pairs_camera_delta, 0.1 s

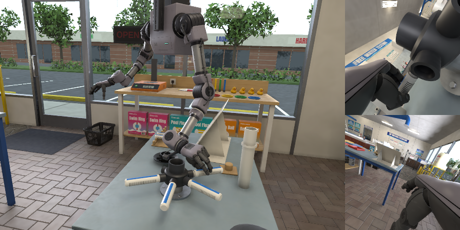R -570 -148 1653, -35 94 2, -93 -35 15, 96, tips 15 -12 123, 26 105 124, 5 106 125, -16 106 122, -40 102 103. L 134 229 880, 61 77 -17, -27 41 87, 19, tips 14 -29 124, 22 -63 125, 5 -65 125, -12 -43 56, -28 -40 51. Base. Camera 497, 4 -97 -25

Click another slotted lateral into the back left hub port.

R: position x=+0 y=+0 z=+0 | L: position x=-10 y=+1 z=-3 rotation rx=+0.1 ry=+0.0 rz=+0.0 grip=-15 thumb thumb_x=+3 thumb_y=-29 thumb_z=-11 index index_x=-1 index_y=+15 index_z=-5 middle middle_x=+0 middle_y=+16 middle_z=-7 ring ring_x=+0 ring_y=+0 ring_z=+0 little little_x=+0 little_y=+1 little_z=+1 | base forward=+0 left=+0 turn_left=+0.0
